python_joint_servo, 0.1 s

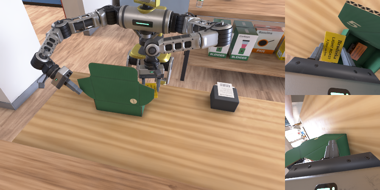R joints 84 43 -87 64 -45 72 -168, 555 -170 139, 0 76 -65, 0 -65 -76, 0. L joints 107 39 -106 113 -88 81 -88, 422 143 126, 13 5 -99, 34 -94 0, 57. Torso joints 358. Base. Camera 1070 308 711, -69 -22 -68, -31 95 0
right.servo_j([1.467, 0.757, -1.514, 1.120, -0.789, 1.264, -2.935])
right.gripper.move(0.000)
left.servo_j([1.862, 0.686, -1.842, 1.968, -1.532, 1.413, -1.534])
left.gripper.move(0.057)
torso.move(0.358)
base.move(0.000, 0.000, 0.000)

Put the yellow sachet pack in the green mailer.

right.servo_j([1.468, 0.757, -1.514, 1.120, -0.788, 1.265, -2.933])
left.servo_j([1.845, 0.521, -1.814, 1.870, -1.511, 1.399, -1.596])
left.gripper.move(0.054)
torso.move(0.357)
